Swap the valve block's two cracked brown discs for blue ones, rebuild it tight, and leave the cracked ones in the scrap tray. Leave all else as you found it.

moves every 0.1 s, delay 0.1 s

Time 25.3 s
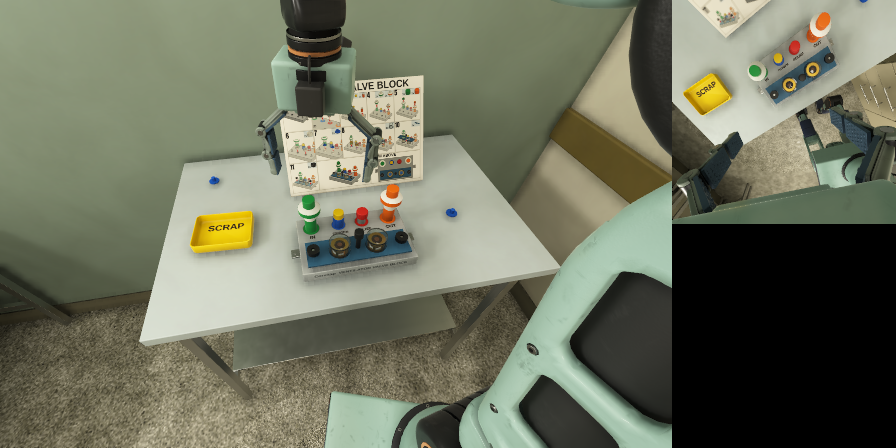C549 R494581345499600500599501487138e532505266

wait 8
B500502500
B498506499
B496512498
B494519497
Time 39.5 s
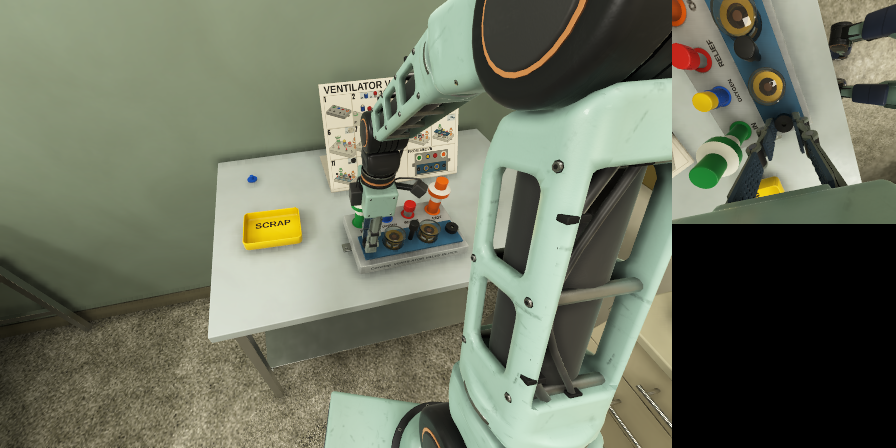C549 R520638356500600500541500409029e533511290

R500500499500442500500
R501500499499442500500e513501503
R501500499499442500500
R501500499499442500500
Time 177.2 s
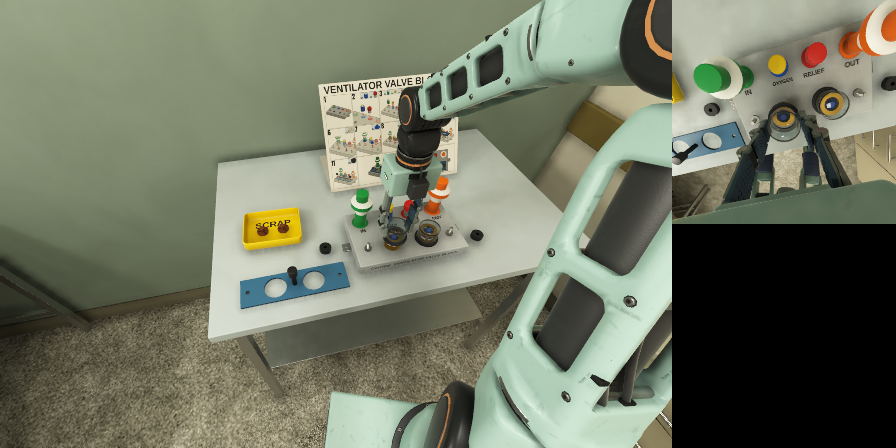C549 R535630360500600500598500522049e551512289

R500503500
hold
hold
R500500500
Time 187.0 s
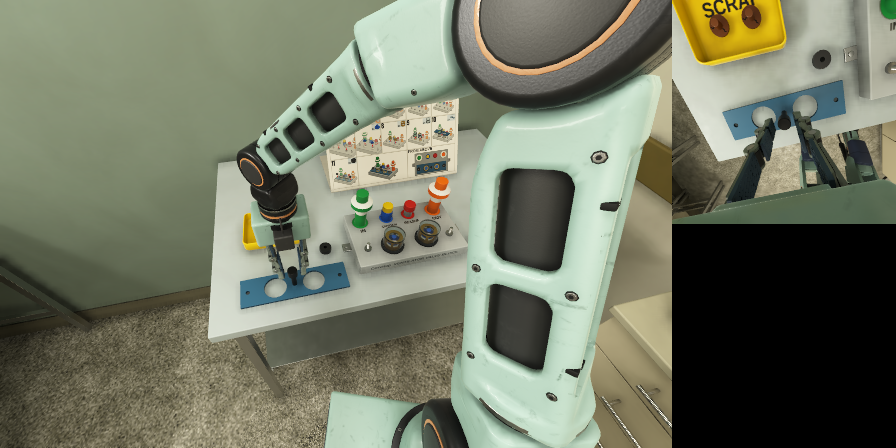C549 R476639336500600500598500522034e531514295

hold
hold
R500500500500500500476
hold
hold
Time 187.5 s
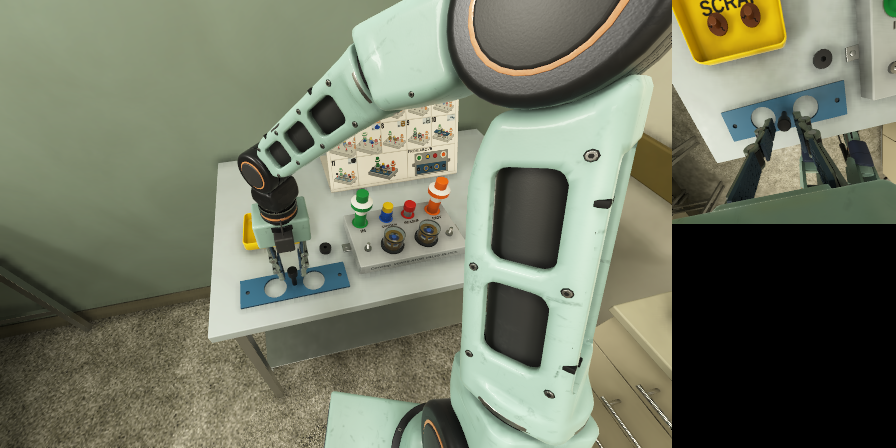C549 R476640336500600500598500522027e531514295

hold
hold
hold
R500499500
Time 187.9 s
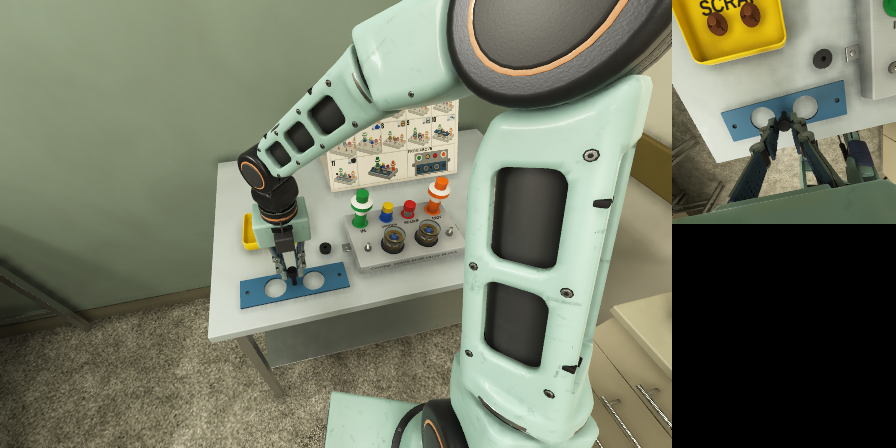C549 R476640336500600500598500522021e531514295

R500496500
R501490500
R504479501
R508469502
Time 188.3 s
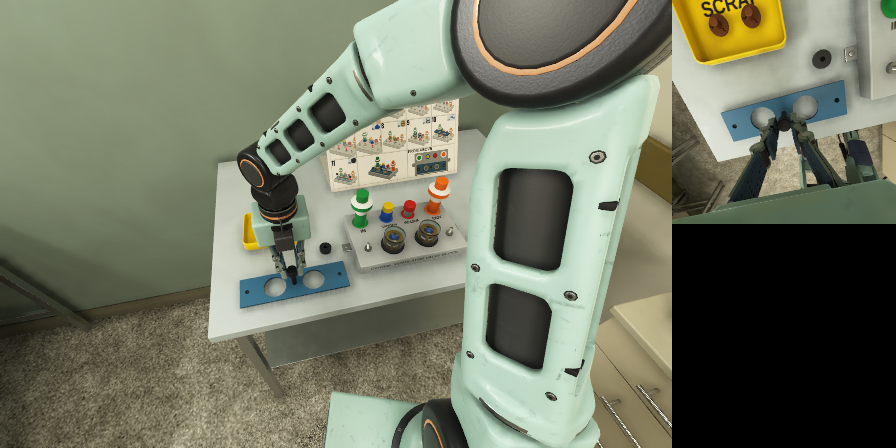C549 R477635336500600500598500522021e532512292

R515466505
R522468509
R531471513
R538475514
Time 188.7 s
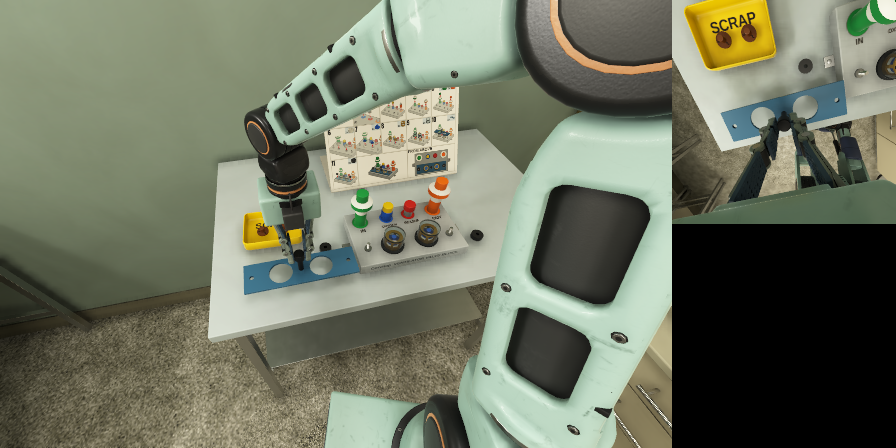C549 R484623339500600500597500522021e536508282

R544480516
R546483517
R548487518
R548490518
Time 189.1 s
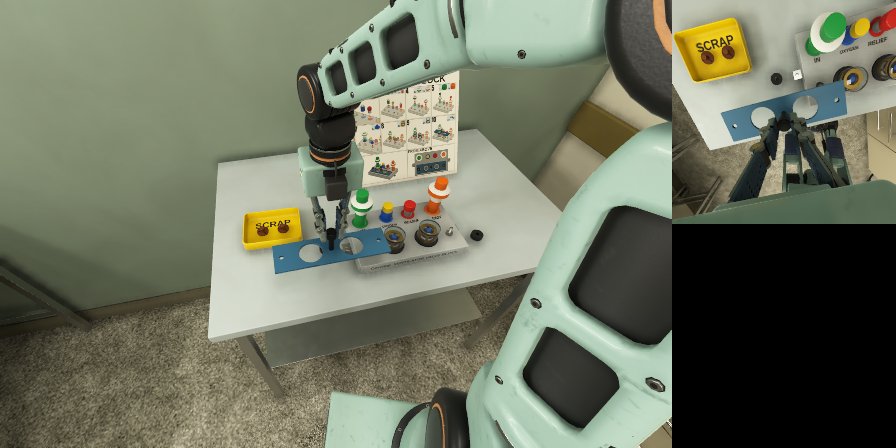C549 R503614346499600500597501522021e539506276

R549494518
R549496518
R549498518
R549501518
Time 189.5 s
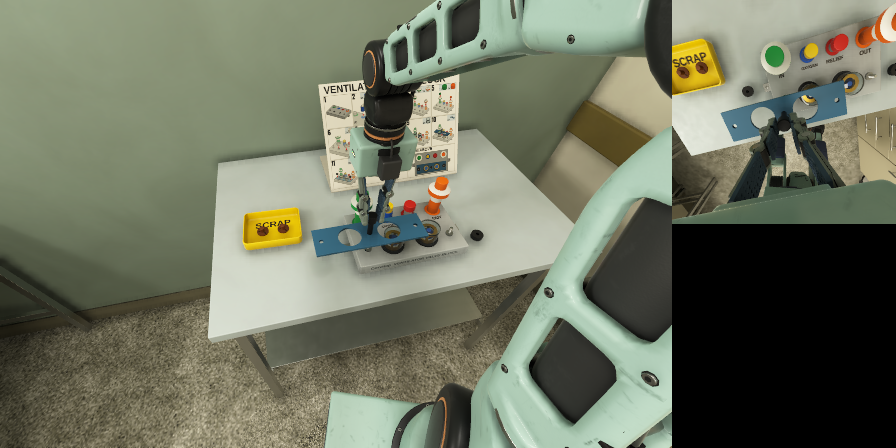C549 R527612355499600500597501522021e544507277

R545504517e517505512
R540507515
R530509511
R518511506
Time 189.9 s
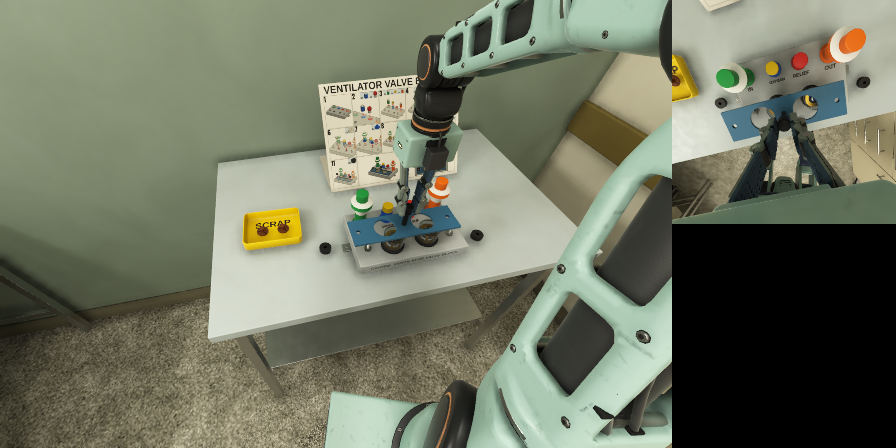C549 R543615361500600500597500522021e550509282

R507509503
R502506501
hold
hold
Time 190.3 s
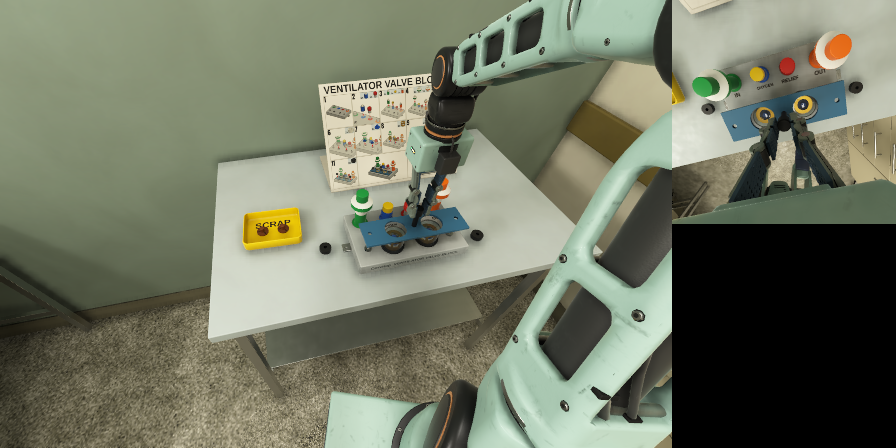C549 R546618362500600500597500522021e552510284

hold
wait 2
R500501500
R500503500
R500507499
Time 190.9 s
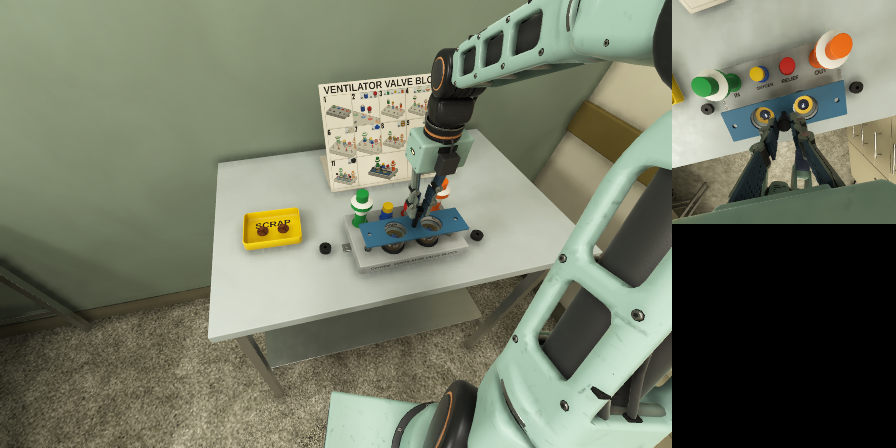C549 R546619362500600500598500522021e552510284

R500511499
R500514500
R500514500
R499510500
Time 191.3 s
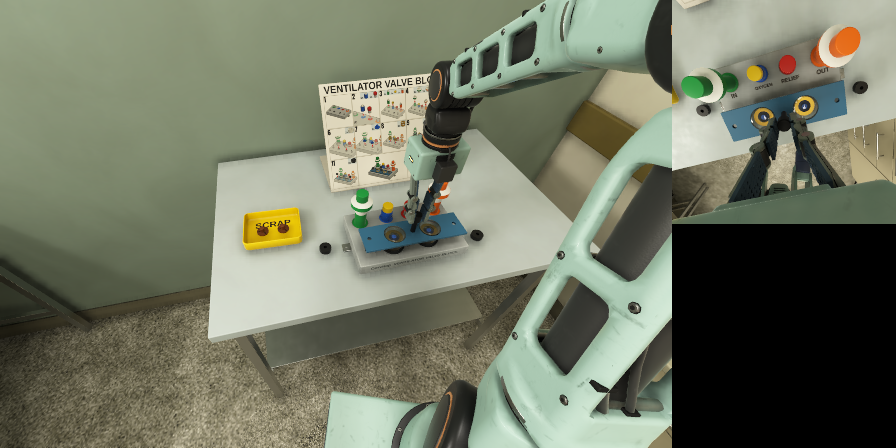C549 R546624362500600500598500522021e553511287

R499504500
hold
hold
R500506500
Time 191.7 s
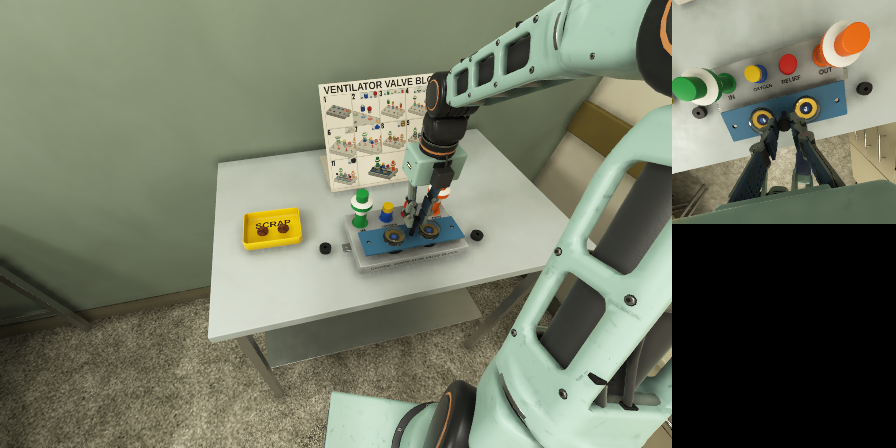C549 R546626362500600500598500522021e553511287

R500511500
R500510499
hold
R500500500
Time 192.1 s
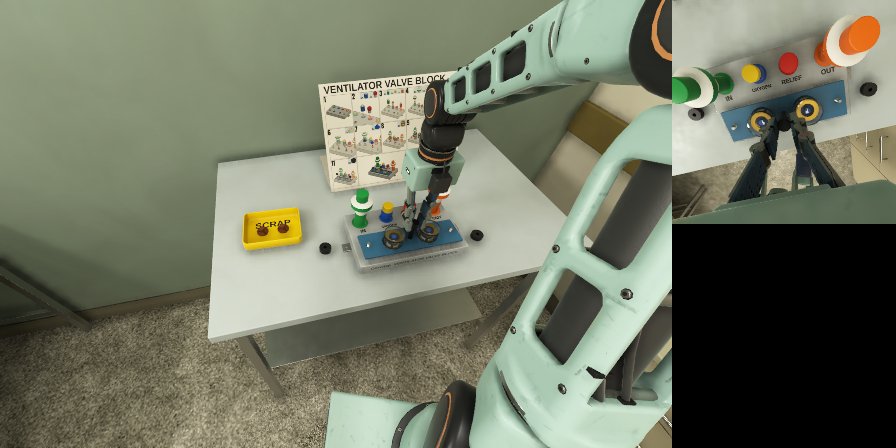C549 R546630362500600500598500522021e554512289

R500500500500500500513
hold
R500500500
hold
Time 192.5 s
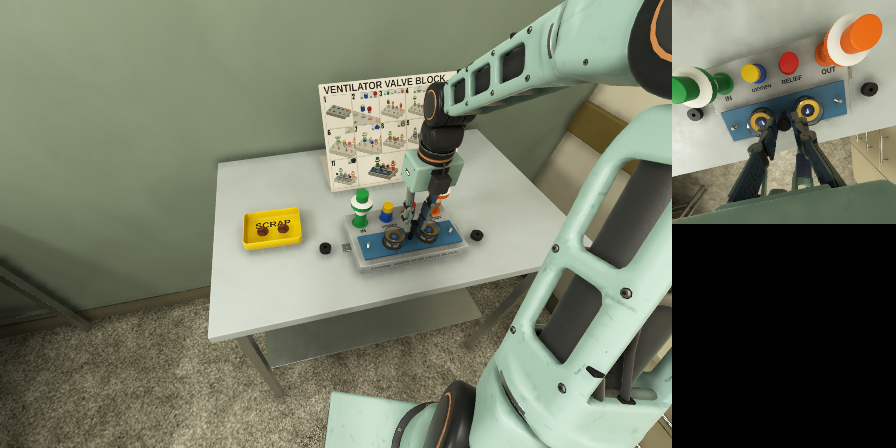C549 R546630362500600500598500522034e554512289

hold
hold
R500491500500497500500
R502482500500491500500
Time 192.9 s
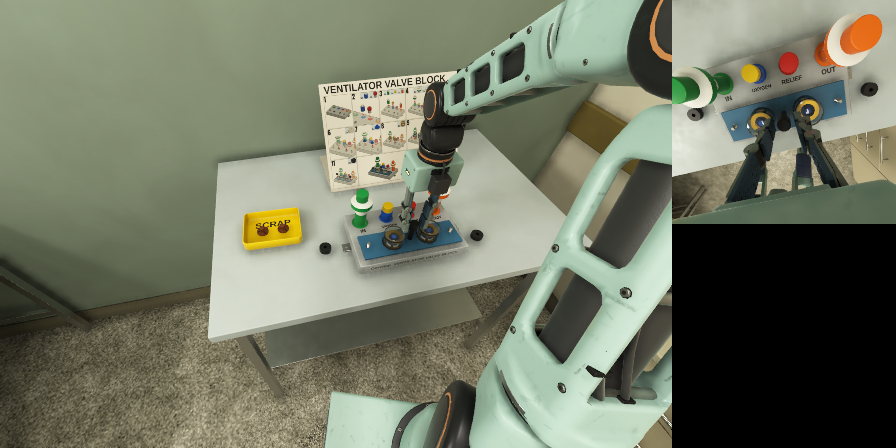C549 R546628362500600500597500524034e553512288

R509480501500479500500
R517485503500467500503
R531495507500462500500
R541504508500461500500
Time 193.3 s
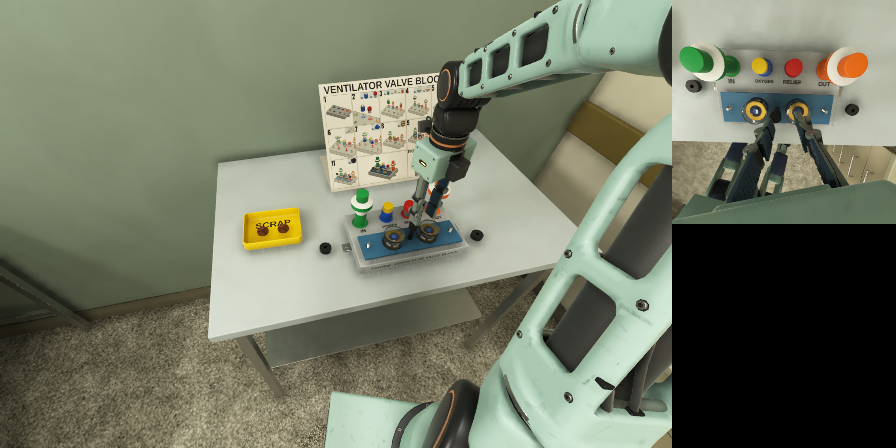C549 R556622364500600500574500567037e557512286

R546512509500461500500e532513509
R547516509500461500500
R546518509500462500500
R544520509500461500500
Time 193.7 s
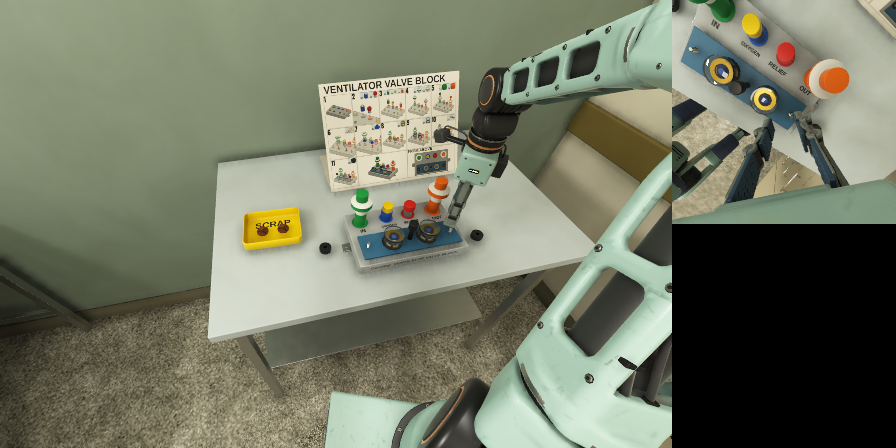C549 R573628368500600500532500595037e571518290

R542523508501461500500
R540524508501461500500
R532523506501462499500
R522522505501463499500
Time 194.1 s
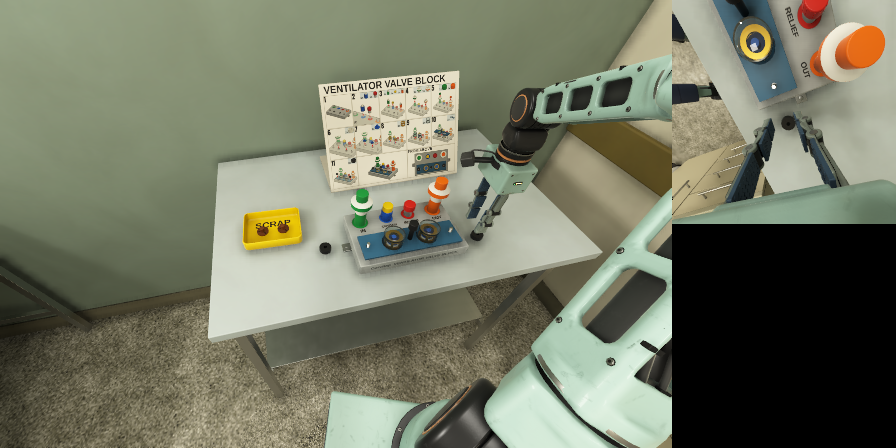C549 R590639371499600500474500597037e585528294

R511517503501472499500
R505512501500483499500
R500505500500493499500
hold
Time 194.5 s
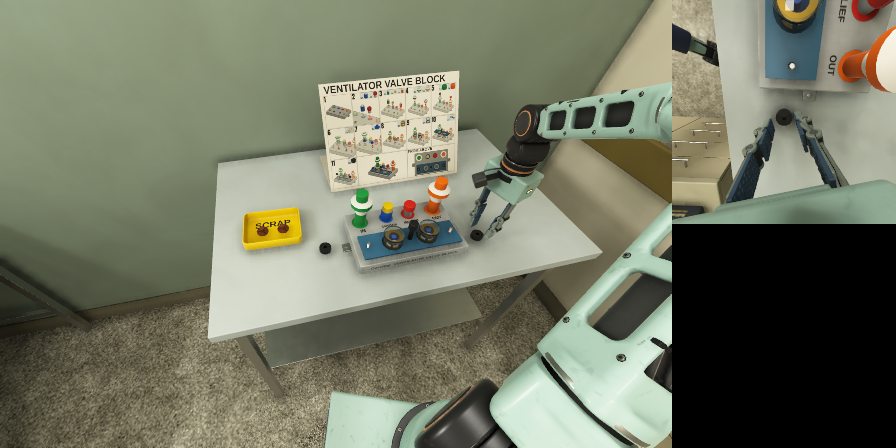C549 R593644372500600500447500585037e590532295

R500500500
hold
R500500500
hold
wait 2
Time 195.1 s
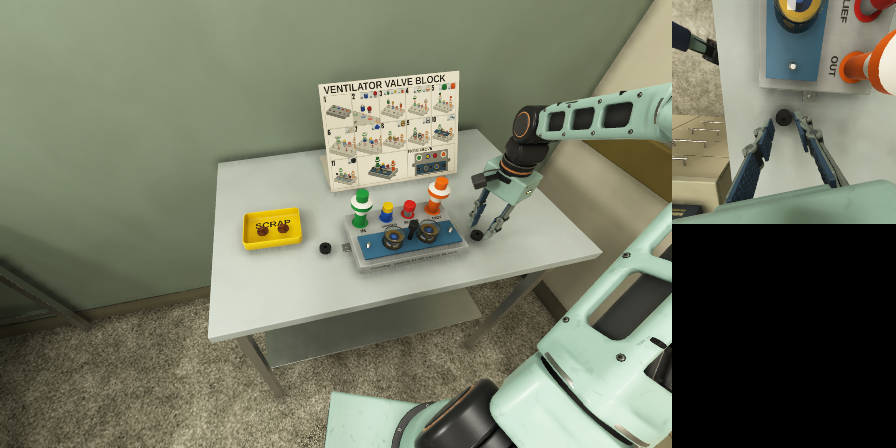C549 R593644372500600500448500585037e589532295

R500505500
R500509500
R499511500500500501500
R499510500
R500507500
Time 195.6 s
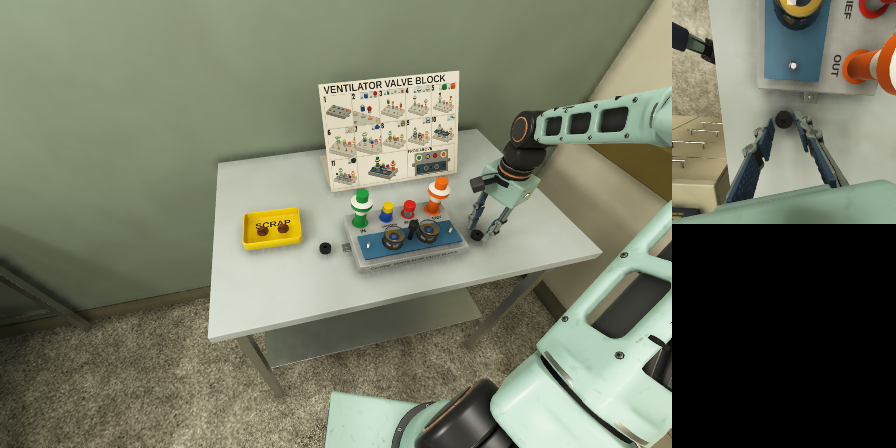C549 R593648372500600500448500585037e590534296

R500504500500500500481
hold
hold
hold
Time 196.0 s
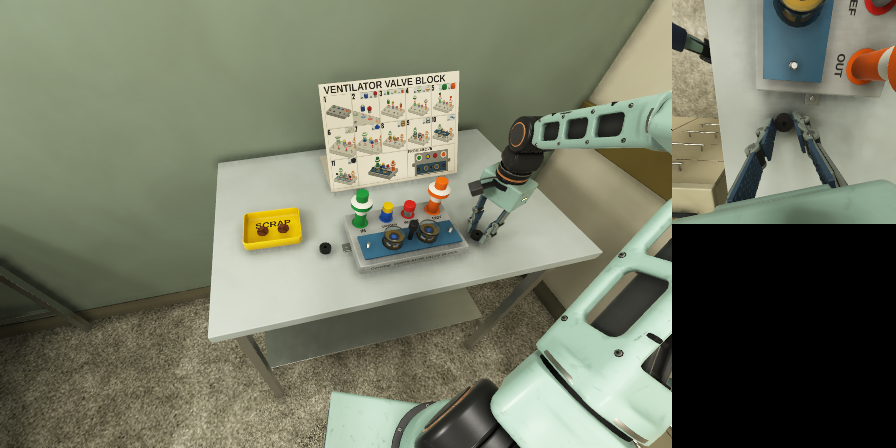C549 R593649372500600500448500585029e591534297

hold
hold
R500499500500499500500
R500496500500497500500
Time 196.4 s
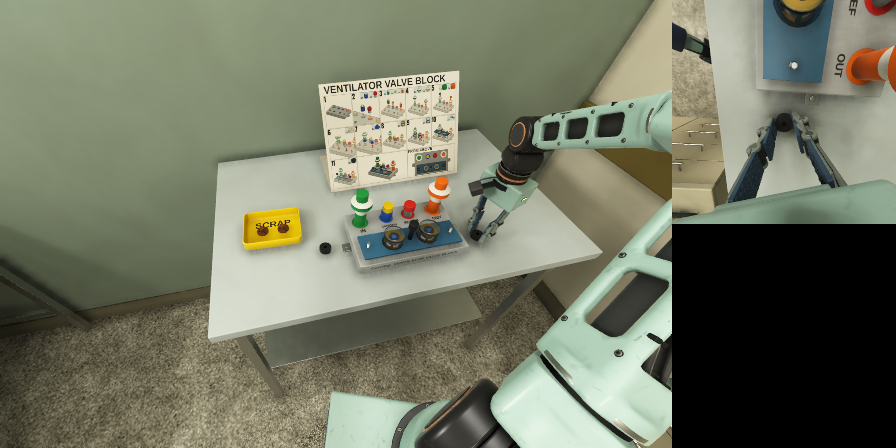C549 R593649372500600500448500585028e591534297

R499491500500493500500
R493481499500482500500
R485472497500471500500
R475467496500466500500
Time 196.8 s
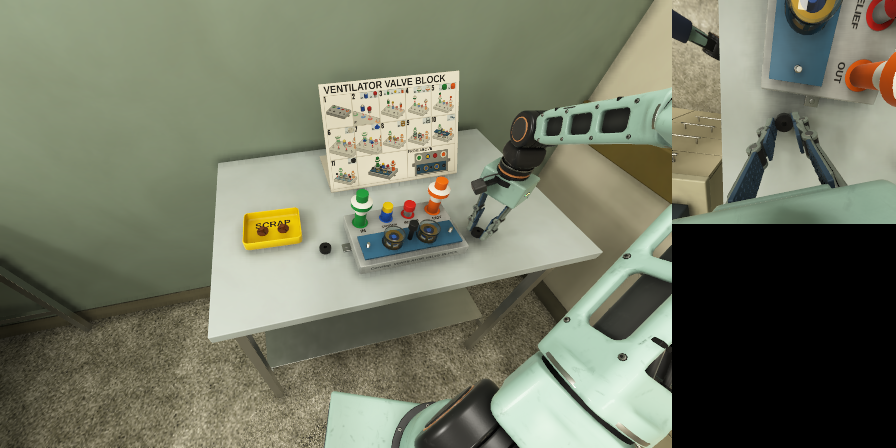C549 R591643372500600500432500573028e590531293

R468468495500466500500e494488487
R465475494500466500500
R468484495500466500500
R477497497500466501500
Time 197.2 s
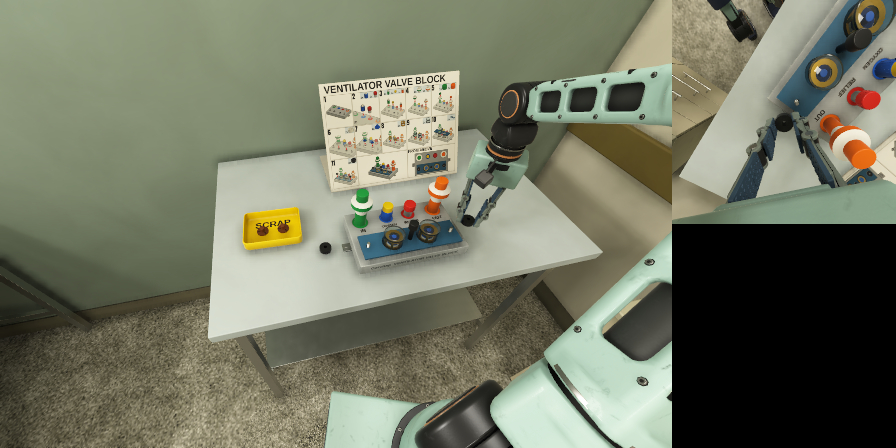C549 R576630369501600501403500523028e587526288

R486507498499469501500
R495509499499480501500
R498506500500493500500
R500503500
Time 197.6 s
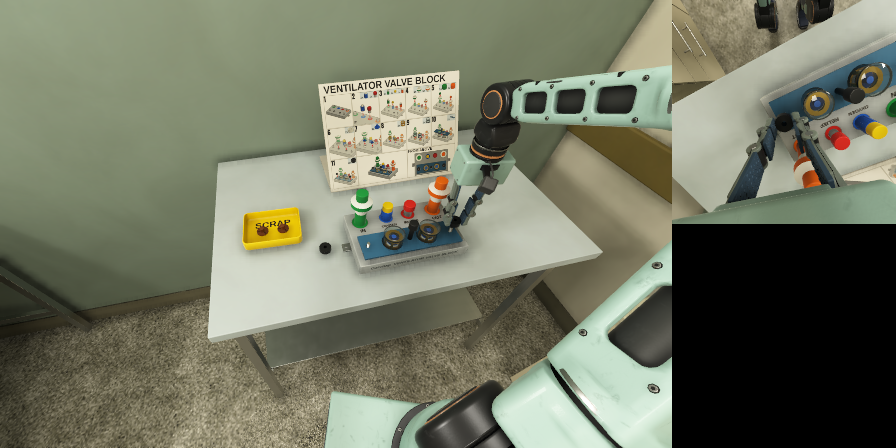C549 R572633368500600500400500493028e590529289

hold
hold
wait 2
R500501499
R501503499
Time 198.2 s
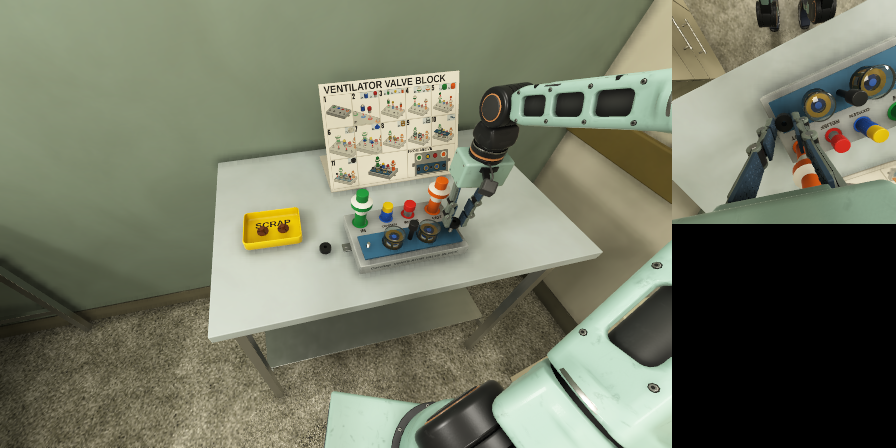C549 R572633368500600500400500493028e590529289

R501504499
R500505500
R500504500
R500503500
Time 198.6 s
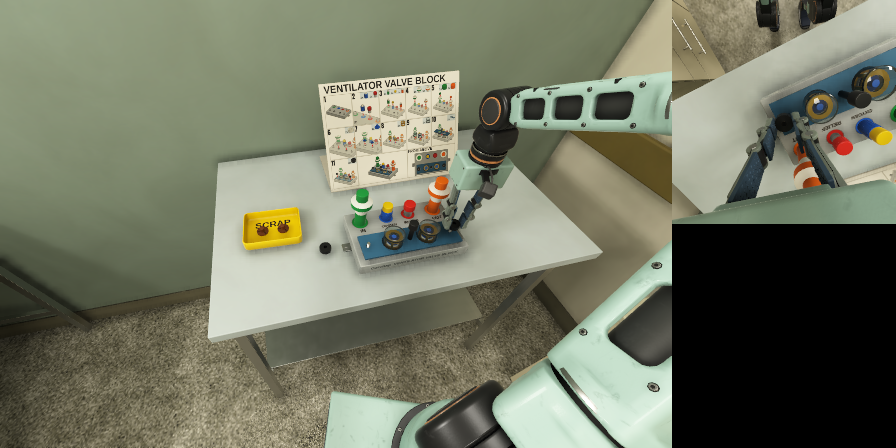C549 R572635368500600500400500493028e590529290

hold
hold
hold
R500503500
R500506500500504500500
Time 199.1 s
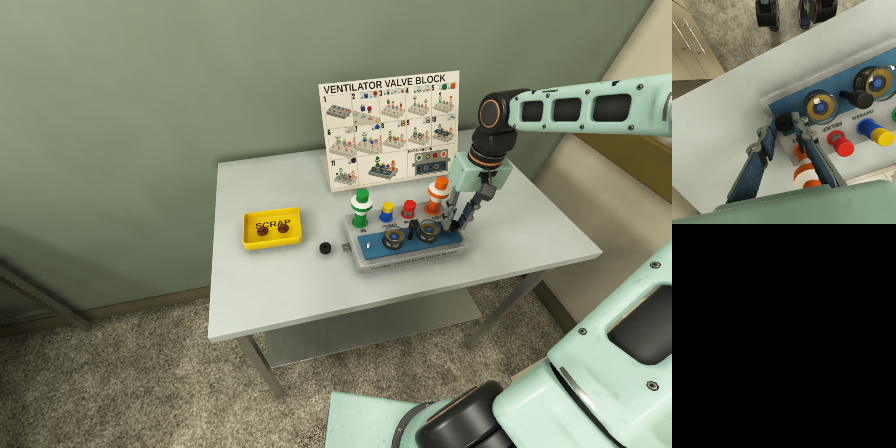C549 R572636368500600500400500494028e590530290

R500505500500524500500
R500502500500545500500
R500502500500556500500
R501502500499558500500
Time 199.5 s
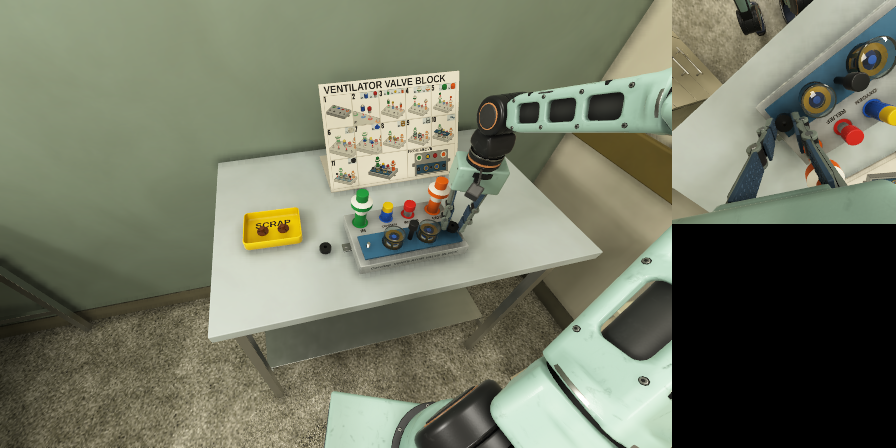C549 R572637368500600500407500537028e585526291

R501502500499559500500
R501502499500559500500
R501502499500558499500e484493504
R501502499499559500500
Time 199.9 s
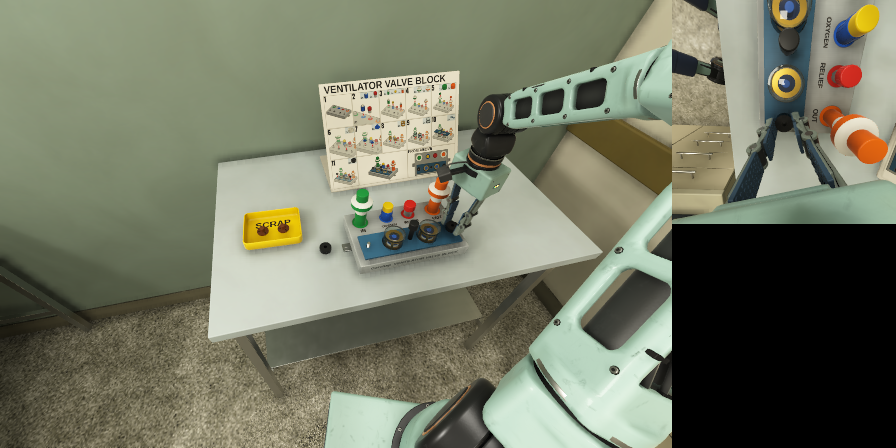C549 R572637369500600501469499595028e577522293

R501502499499559500500
R501502499499559500500
R501502499499558500500
R501502499499558500500
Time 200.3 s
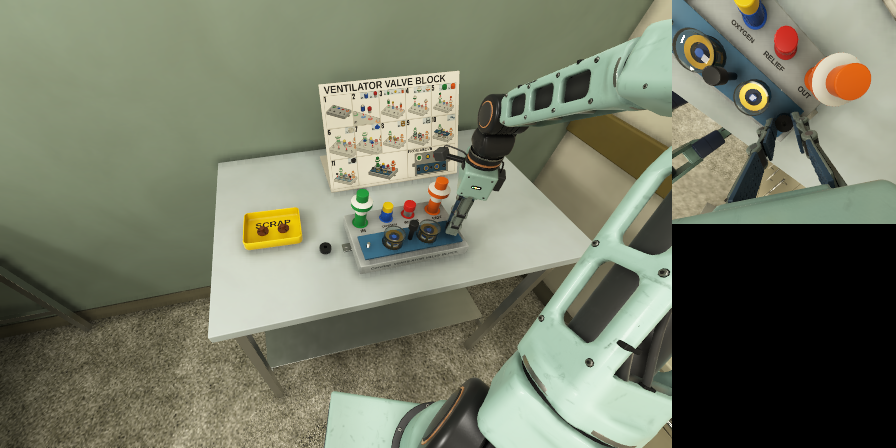C549 R572637369500600501553499585028e569519294

R501502499499559500500
R501502499499559500500
R501502498499558500500
R500502498499559501500
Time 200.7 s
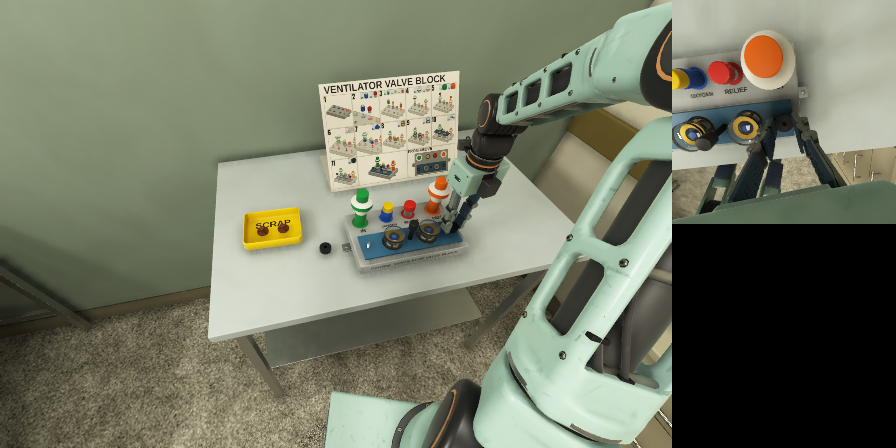C549 R572637369500600501599500515028e562518296

R500502498499559501500
R500502498499558501500
R500502498499558500500e491500504
R500502498499559500500
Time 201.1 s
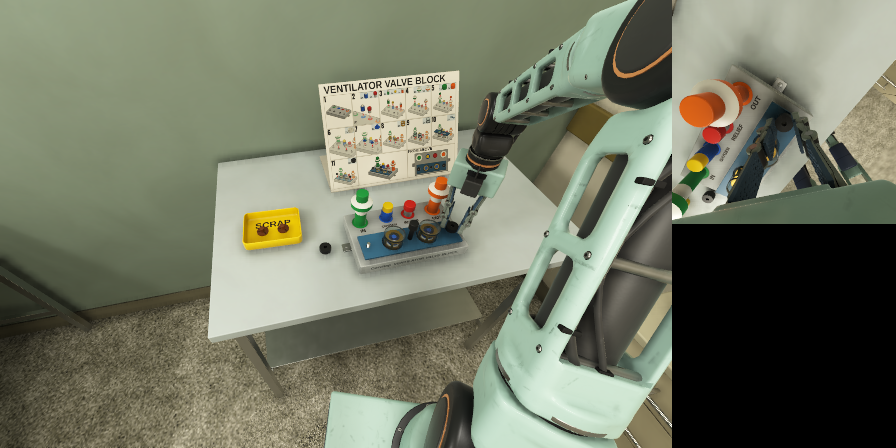C549 R573637369500600500568500426028e557517298

R500502498500559500500
R500501499500559500500
R500501499499558500500
R500501499499558500500
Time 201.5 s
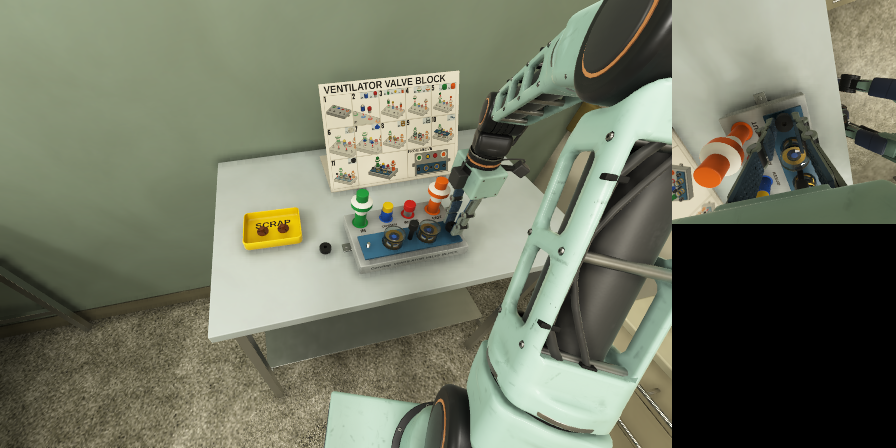C549 R573637369500600500497500400028e552517300

R500501499500559500500
R500501499499558500500
R500501499499558500500
R500501499499558499500
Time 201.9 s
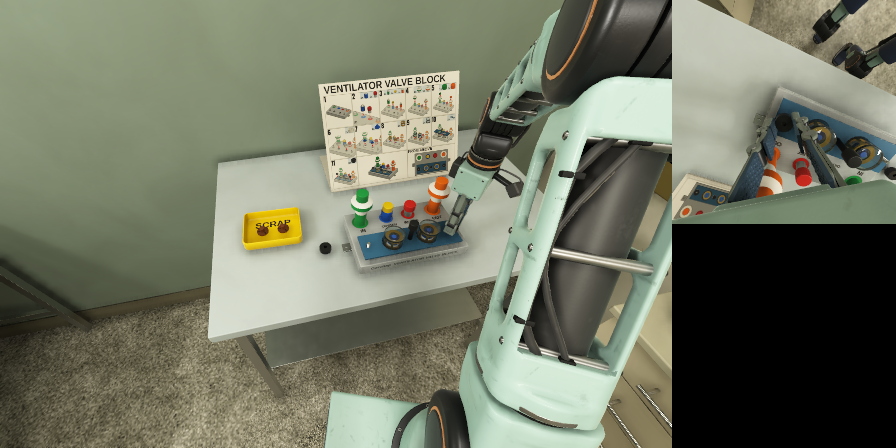C549 R573637369500600500422500437028e546518301

R500501500499559499500e489502505
R500501500500555500500
R500501500500538500500
R500501500500518499510
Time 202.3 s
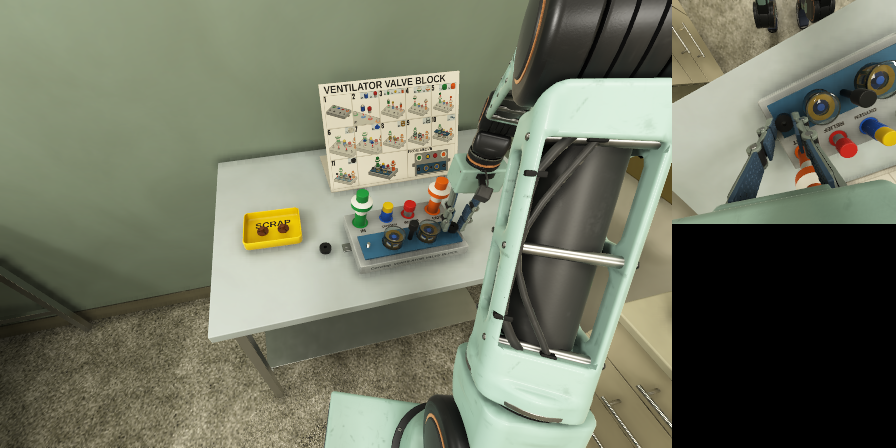C549 R572637369499600500401499514028e542518303

R500501500500506500509
hold
hold
R500500500500496499500
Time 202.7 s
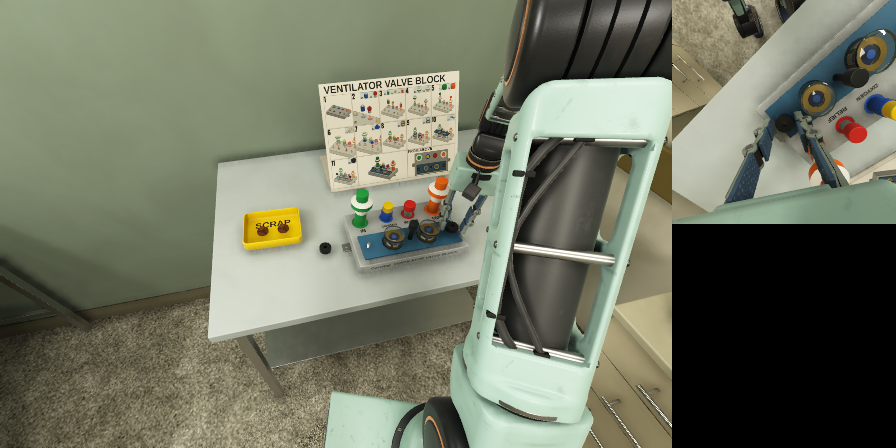C549 R572637369499600500403499523037e542518303

R500500500500476500500
R500500500500454500500
R501500500500443500500
R500500500500441500500
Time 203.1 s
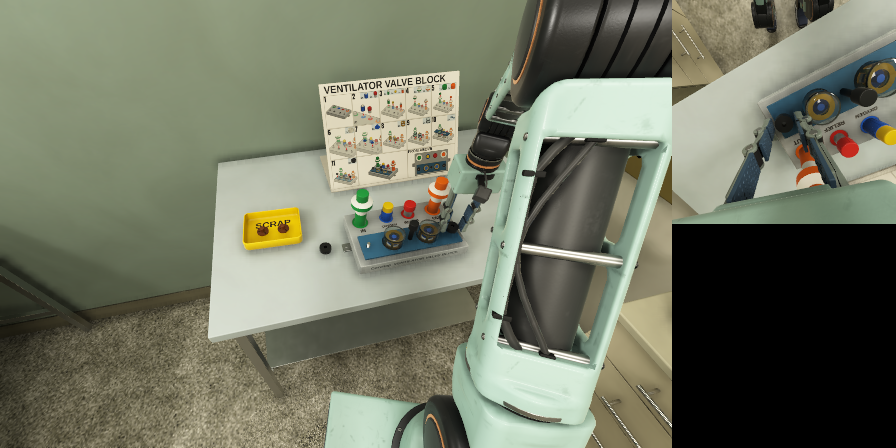C549 R572637369500600500403500477037e545518302

R500499500500442500500
R500499500500442501500
R500500500500442501500
R500500500500441500500
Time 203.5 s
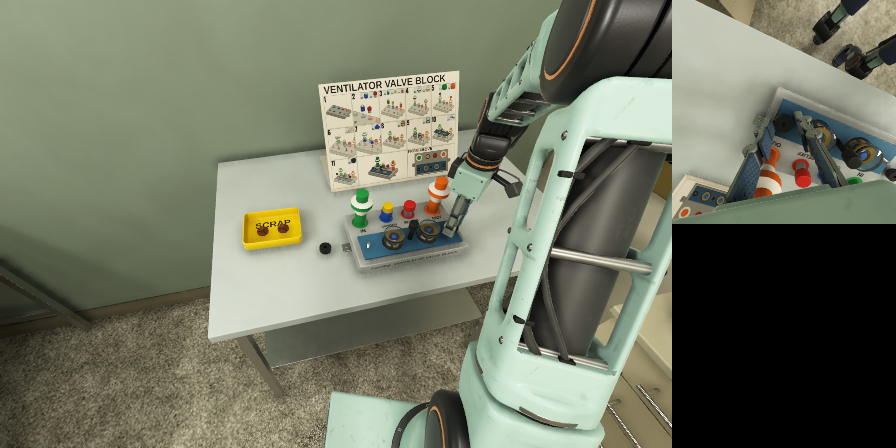C549 R572637369500600500465500406037e550517300

R500500500500441500500
R500500500500441500500
R500501500500442501500e516501496
R500500500500441501500
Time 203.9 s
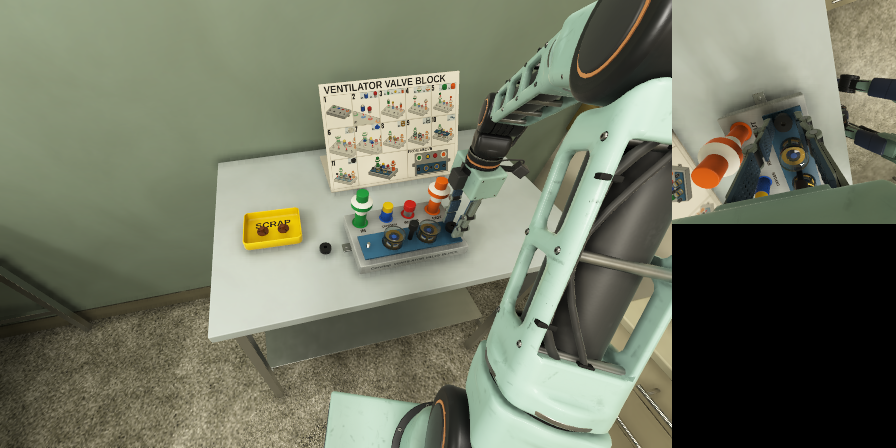C549 R572637368500600500540500409037e556517299

R501500500500441500500
R499500500500441500500
R499500500500441500500
R500500500500442500500
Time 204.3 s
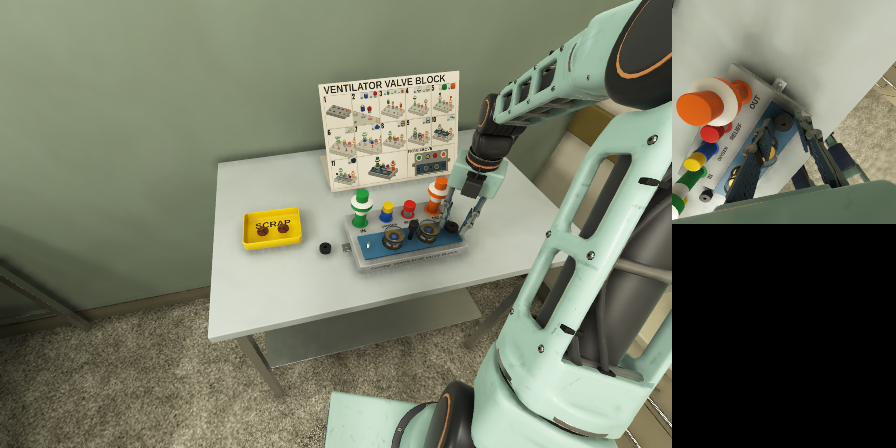C549 R572637368500600500596500473037e561518297

R500500500500442500500
R500500500500441500500e518504496
R501500500500441500500
R501500500500441501500
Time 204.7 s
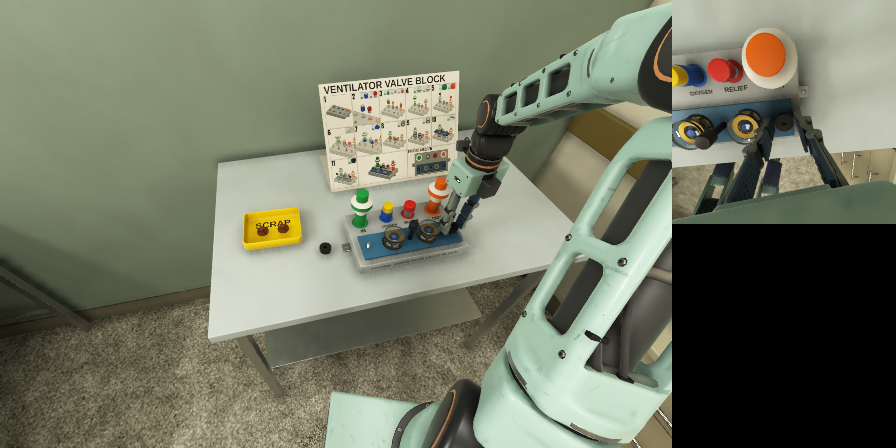C549 R572637368500600500582500557037e568519295

R499501500500442501500
R500500500500442500500
R500500500500441500500
R500500500500441500500
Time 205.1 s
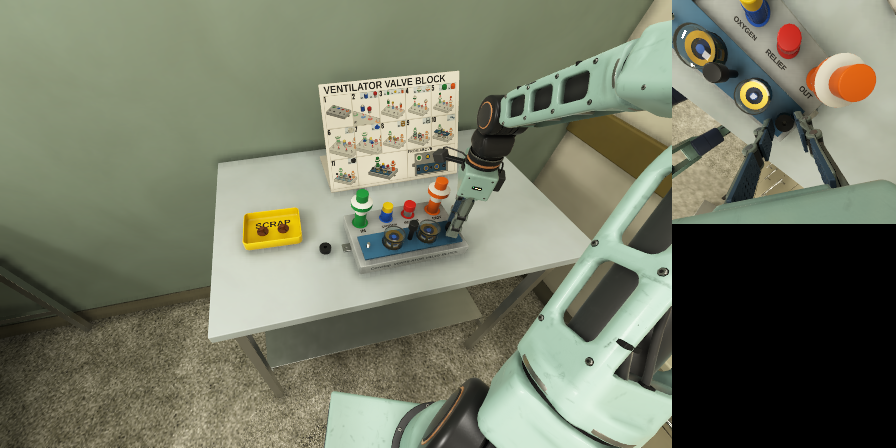C549 R572637368500600500498500600037e575522294

R500500500501442500500
R500500500501441500500
R500500500500441500500e522512495
R500501500500441500500
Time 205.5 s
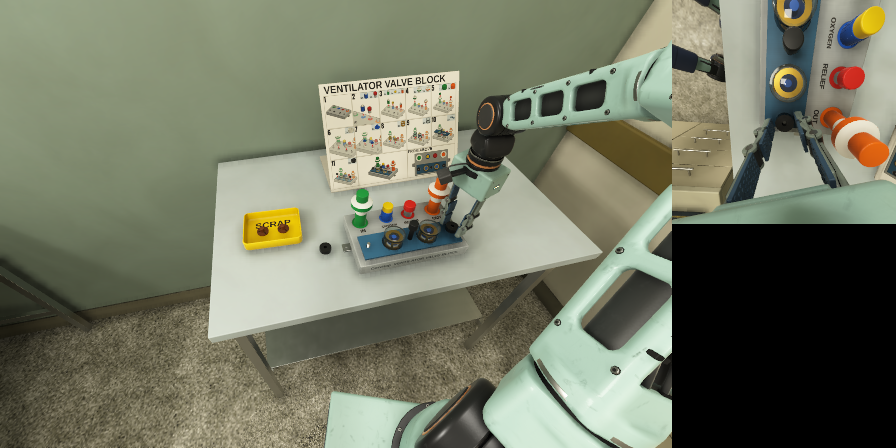C549 R572637368500600500429500570037e583525292

R501500500500442500500
R500500500500445500500
R500500500500462500500e517511498
R500500500500482500481
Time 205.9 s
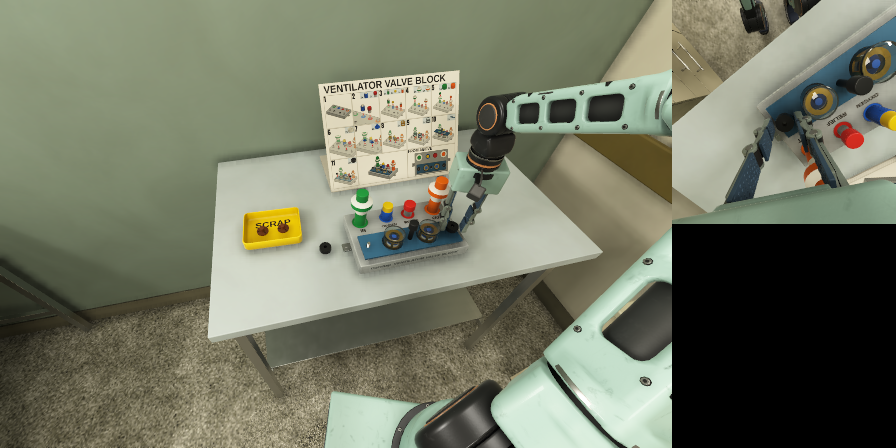C549 R572637368500600500400500496037e591531290

R500500500500494500500
hold
hold
hold
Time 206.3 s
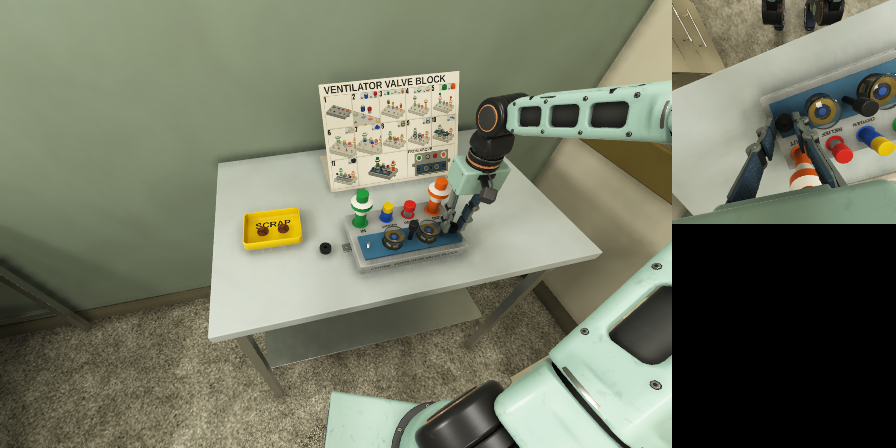C549 R572638368500600500401500486029e592531290

hold
hold
hold
R500500500500524500500e494496500
R500500500500549500500
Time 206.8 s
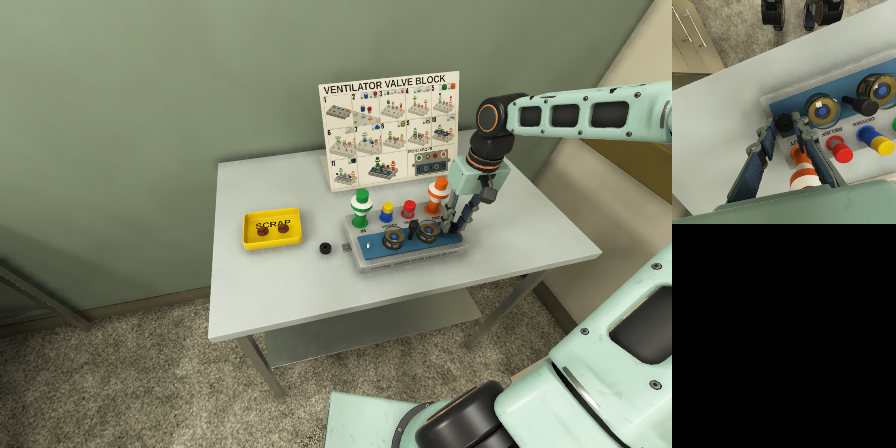C549 R572638368500600500401500490028e591531291

R500500500500559500500
R501500500500559500500
R501500500500559500500
R501500500500559500500
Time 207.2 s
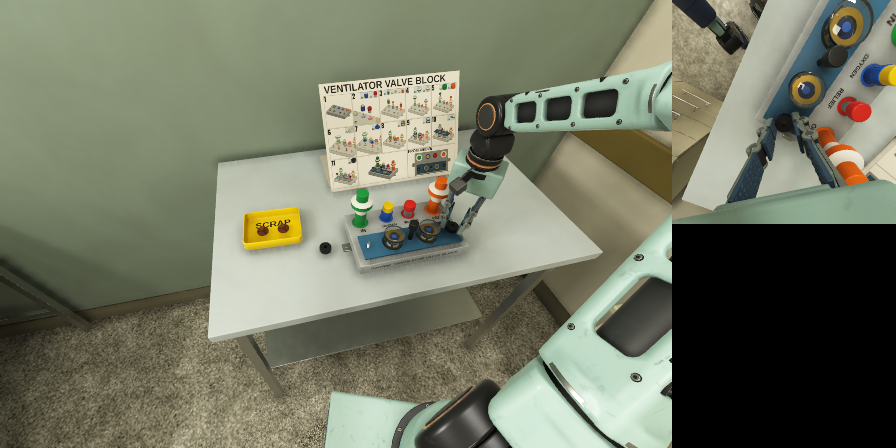C549 R572637368500600500428500569028e582525292

R501500500500559500500
R501500500500558500500
R501500499500558500500
R501500499500559500500e486494503
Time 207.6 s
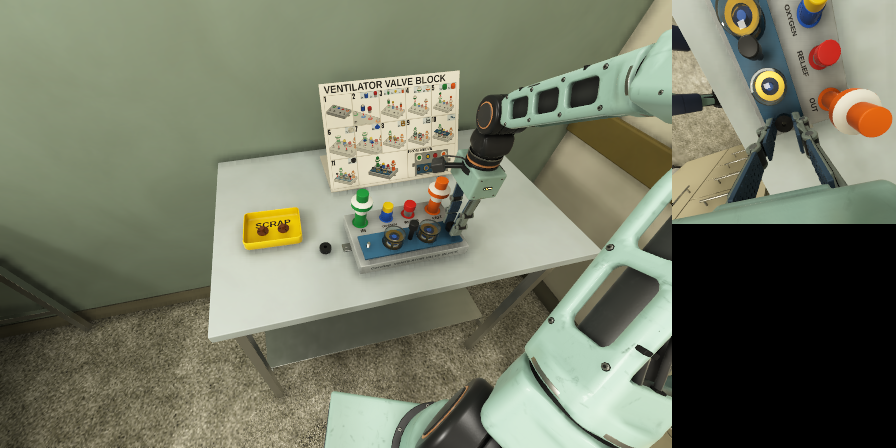C549 R572637369500600500508500600028e574521294

R501500499500559500500
R501500499500559500500
R501500498499560500500
R501500498499559500500
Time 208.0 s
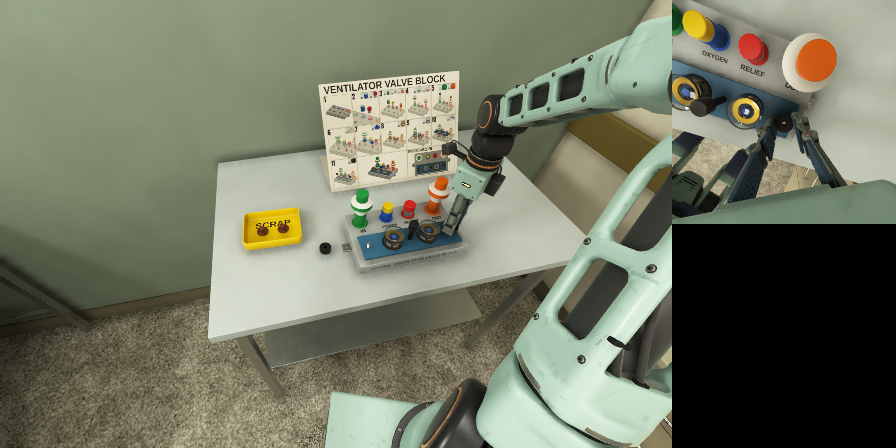C549 R572637369499600501581500558028e568519295

R501500498499559500500
R501500498499558500500
R500500498499559500500
R500500498499559500500
